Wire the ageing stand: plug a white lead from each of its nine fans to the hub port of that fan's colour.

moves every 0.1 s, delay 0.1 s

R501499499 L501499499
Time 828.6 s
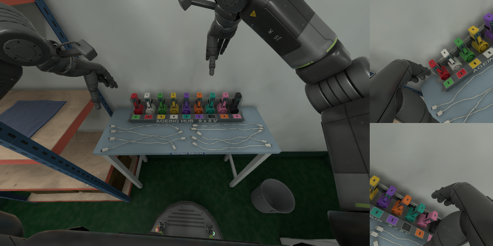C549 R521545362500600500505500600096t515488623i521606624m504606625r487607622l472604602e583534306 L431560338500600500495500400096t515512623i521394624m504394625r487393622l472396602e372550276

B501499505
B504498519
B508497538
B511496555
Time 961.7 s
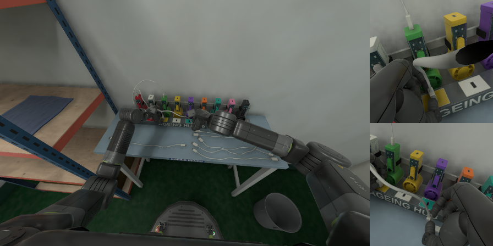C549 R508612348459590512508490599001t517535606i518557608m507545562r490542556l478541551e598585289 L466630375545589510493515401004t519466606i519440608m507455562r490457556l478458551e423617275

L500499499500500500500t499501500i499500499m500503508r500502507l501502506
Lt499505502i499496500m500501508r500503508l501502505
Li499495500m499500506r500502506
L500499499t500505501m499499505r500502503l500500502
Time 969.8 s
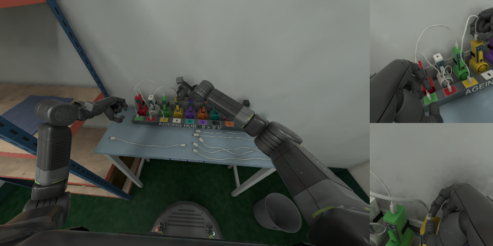C549 R488603391443581512505489599001t519536606i521557608m507545562r490544555l478542551e570577306 L432594348539590519492524403013t518472607i518433608m506456574r490460567l479461560e396610260

Rt502517490i500483489
R502508499t502518489i501482488
R502507499
hold
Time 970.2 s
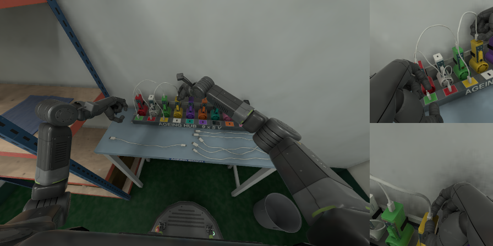C549 R488604391443582509505492600001t519535606i519557608m507545562r490544555l478542551e570577306 L432594348539590519492524403013t518472607i518433608m506456574r490460567l479461560e396610261

R502506499498501499500
hold
hold
hold
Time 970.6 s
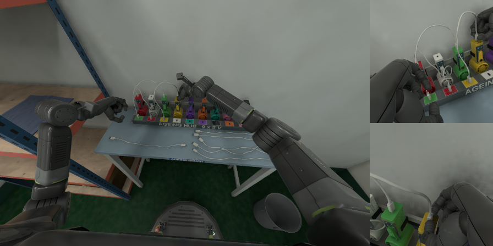C549 R488604391444582509506493600001t519535606i519557608m507545562r490544555l478542551e570577306 L432594348539590519492524403013t518472607i518433608m506456574r490460567l479461560e396610261

R501506499
hold
R501508499
R501509499
R501510499
R501511499
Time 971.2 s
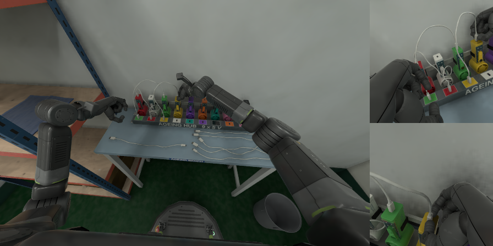C549 R488604392443582509506493600001t520535606i519557608m507545562r490544555l478542551e569577307 L432594348539590519492524403013t518472607i518433608m506456574r490460567l479461560e396610261

hold
R501510499
hold
hold
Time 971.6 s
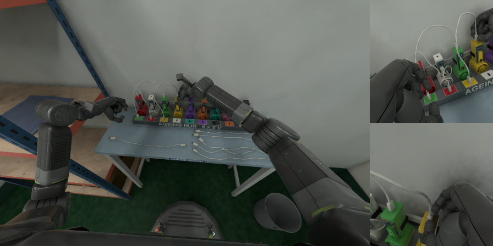C549 R488605392443582509506493600001t520535606i519557608m507545562r490544555l478542551e569577307 L432594348539590519492524403013t518472607i518433608m506456574r490460567l479461560e396610261

hold
R501508499t500518490
R500508499
R500509499
R500510499
R500511499
hold
